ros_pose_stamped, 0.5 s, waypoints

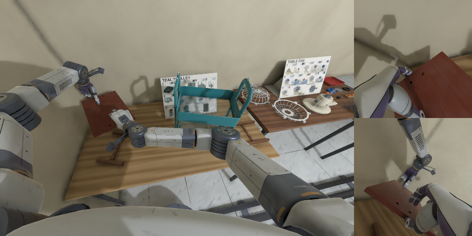R 484 343 233, 39 52 -76, 54 54 65, 36, tips 15 21 125, 24 72 125, 6 72 125, -10 40 66, -22 39 60. L 661 558 217, -20 -11 -97, -71 -67 22, 96, tips 15 12 123, 24 -107 123, 6 -107 125, -10 -40 66, -21 -39 60. Base. Head 5 49. Camera 129 7 705, 65 5 -76, 8 -100 0
right_pose: {position: {x: 0.4841, y: 0.3427, z: 0.2334}, orientation: {x: 0.343, y: 0.872, z: 0.337, w: 0.093}}
right_gripper: {position: 0.0362}
right_thumb: {thumb_x: 0.0149, thumb_y: 0.0208, thumb_z: 0.1246}
right_index: {index_x: 0.0238, index_y: 0.0721, index_z: 0.1254}
right_middle: {middle_x: 0.0059, middle_y: 0.0719, middle_z: 0.1253}
right_ring: {ring_x: -0.0099, ring_y: 0.0403, ring_z: 0.0661}
right_little: {little_x: -0.0216, little_y: 0.0389, little_z: 0.0600}
left_pose: {position: {x: 0.6606, y: 0.5576, z: 0.2172}, orientation: {x: 0.911, y: -0.395, z: -0.072, w: 0.091}}
left_gripper: {position: 0.0960}
left_thumb: {thumb_x: 0.0154, thumb_y: 0.0123, thumb_z: 0.1230}
left_index: {index_x: 0.0242, index_y: -0.1071, index_z: 0.1234}
left_middle: {middle_x: 0.0064, middle_y: -0.1073, middle_z: 0.1251}
left_ring: {ring_x: -0.0098, ring_y: -0.0404, ring_z: 0.0661}
left_little: {little_x: -0.0212, little_y: -0.0395, little_z: 0.0596}
base: {forward: 0.0000, left: 0.0000, turn_left: 0.000}
head: {pan: 0.082, tilt: 0.859}

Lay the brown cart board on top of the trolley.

right_pose: {position: {x: 0.4875, y: 0.3457, z: 0.3627}, orientation: {x: 0.343, y: 0.869, z: 0.344, w: 0.098}}
right_gripper: {position: 0.0212}
right_thumb: {thumb_x: 0.0184, thumb_y: 0.0459, thumb_z: 0.1181}
right_index: {index_x: 0.0238, index_y: 0.0712, index_z: 0.1247}
right_ring: {ring_x: -0.0107, ring_y: 0.0399, ring_z: 0.0661}
right_little: {little_x: -0.0214, little_y: 0.0397, little_z: 0.0593}
left_pose: {position: {x: 0.6581, y: 0.5503, z: 0.3436}, orientation: {x: 0.909, y: -0.399, z: -0.073, w: 0.095}}
left_gripper: {position: 0.0892}
left_thumb: {thumb_x: 0.0154, thumb_y: 0.0125, thumb_z: 0.1238}
left_index: {index_x: 0.0237, index_y: -0.0914, index_z: 0.1275}
left_middle: {middle_x: 0.0063, middle_y: -0.0886, middle_z: 0.1270}
left_ring: {ring_x: -0.0099, ring_y: -0.0404, ring_z: 0.0655}
left_little: {little_x: -0.0209, little_y: -0.0395, little_z: 0.0596}
base: {forward: 0.0000, left: -0.0001, turn_left: 0.000}
head: {pan: 0.083, tilt: 0.859}
